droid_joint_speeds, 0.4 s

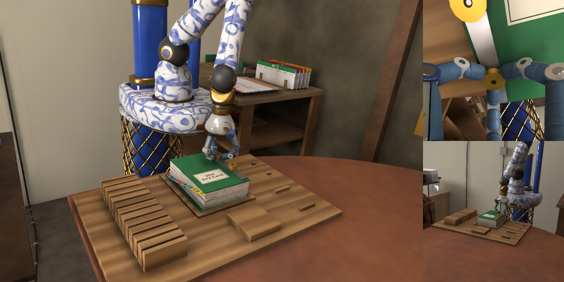R joints -34 36 -37 136 58 24 81, 376 3 88, 1 0 -100, -69 -72 0, 22, tips 0 -19 132, 16 9 132, -17 10 132. Torso joints 550. Base. Camera 1111 -516 524, -77 51 -39, 53 84 6

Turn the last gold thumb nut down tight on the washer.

[-0.22, 0.13, -0.27, 0.01, 0.30, 0.18, 1.24, 0.95, 0.000, 0.002, -0.001, -0.006, 0.002, -0.005, 0.003, -0.003, -0.005, 0.000, 0.000, 0.000, 0.000]
